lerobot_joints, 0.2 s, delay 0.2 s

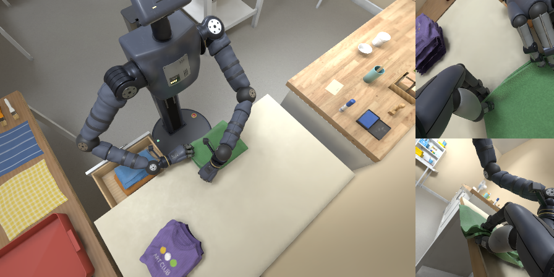R joints -4 55 -34 107 -41 46 71, 332 -121 821, 11 70 -71, 10 70 71, 1, tips 18 38 126, 21 54 126, 9 53 127, -13 48 122, -28 49 109. L joints 59 2 -77 71 70 -62 -27, 489 -136 816, 0 11 -99, -3 99 11, 2, tips 16 -30 124, 21 -47 125, 2 -48 125, -13 -47 122, -28 -49 109. Torso joints 699. Base. Camera 659 -293 1839, -29 26 -92, 64 77 2
{"right_j1.pos": -4.4, "right_j2.pos": 54.7, "right_j3.pos": -33.6, "right_j4.pos": 107.0, "right_j5.pos": -40.7, "right_j6.pos": 46.1, "right_j7.pos": 71.4, "right_grip.pos": 1, "right_thumb_x.pos": 18.2, "right_thumb_y.pos": 37.6, "right_thumb_z.pos": 125.5, "right_index_x.pos": 21.4, "right_index_y.pos": 54.0, "right_index_z.pos": 126.3, "right_middle_x.pos": 8.7, "right_middle_y.pos": 52.6, "right_middle_z.pos": 126.8, "right_ring_x.pos": -12.6, "right_ring_y.pos": 48.1, "right_ring_z.pos": 122.3, "right_little_x.pos": -28.0, "right_little_y.pos": 48.8, "right_little_z.pos": 109.3, "left_j1.pos": 58.9, "left_j2.pos": 2.5, "left_j3.pos": -76.7, "left_j4.pos": 71.1, "left_j5.pos": 69.9, "left_j6.pos": -62.1, "left_j7.pos": -26.6, "left_grip.pos": 2, "left_thumb_x.pos": 15.6, "left_thumb_y.pos": -30.2, "left_thumb_z.pos": 124.1, "left_index_x.pos": 20.6, "left_index_y.pos": -47.4, "left_index_z.pos": 124.7, "left_middle_x.pos": 2.3, "left_middle_y.pos": -47.6, "left_middle_z.pos": 124.7, "left_ring_x.pos": -12.7, "left_ring_y.pos": -47.2, "left_ring_z.pos": 121.8, "left_little_x.pos": -27.9, "left_little_y.pos": -49.2, "left_little_z.pos": 109.2, "t1.pos": 699.3, "forward.pos": 0.0, "left.pos": 0.0, "turn_left.pos": 0.0}

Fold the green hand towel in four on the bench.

{"right_j1.pos": -3.7, "right_j2.pos": 55.8, "right_j3.pos": -34.3, "right_j4.pos": 108.5, "right_j5.pos": -41.6, "right_j6.pos": 44.6, "right_j7.pos": 73.3, "right_grip.pos": 0, "right_thumb_x.pos": 20.3, "right_thumb_y.pos": 77.7, "right_thumb_z.pos": 104.1, "right_index_x.pos": 18.9, "right_index_y.pos": 31.6, "right_index_z.pos": 116.2, "right_middle_x.pos": 5.4, "right_middle_y.pos": 38.8, "right_middle_z.pos": 119.7, "right_ring_x.pos": -12.4, "right_ring_y.pos": 47.2, "right_ring_z.pos": 121.9, "right_little_x.pos": -27.9, "right_little_y.pos": 48.7, "right_little_z.pos": 109.3, "left_j1.pos": 58.7, "left_j2.pos": 3.1, "left_j3.pos": -76.3, "left_j4.pos": 71.7, "left_j5.pos": 70.4, "left_j6.pos": -62.1, "left_j7.pos": -26.9, "left_grip.pos": 0, "left_thumb_x.pos": 19.6, "left_thumb_y.pos": -68.2, "left_thumb_z.pos": 107.1, "left_index_x.pos": 18.6, "left_index_y.pos": -27.5, "left_index_z.pos": 114.3, "left_middle_x.pos": 5.2, "left_middle_y.pos": -37.2, "left_middle_z.pos": 119.5, "left_ring_x.pos": -12.7, "left_ring_y.pos": -47.7, "left_ring_z.pos": 121.8, "left_little_x.pos": -27.8, "left_little_y.pos": -49.2, "left_little_z.pos": 109.2, "t1.pos": 698.9, "forward.pos": -0.1, "left.pos": 0.0, "turn_left.pos": 0.0}
